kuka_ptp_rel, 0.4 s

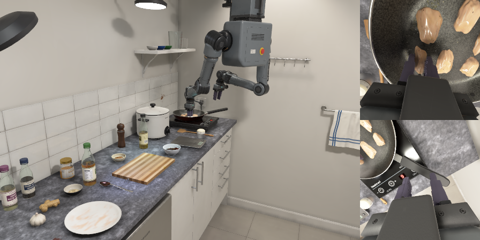R joints -8 3 -8 115 4 -96 3, 413 -210 234, 19 1 -98, 2 -100 0, 41. L joints 21 -6 -26 57 -19 -78 70, 485 28 89, 0 0 -100, 41 -91 0, 23. Torso joints 772. Base. Camera -1157 1547 708, 73 -63 -28, -65 -76 1

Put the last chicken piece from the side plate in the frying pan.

L: GRIP(43.7)
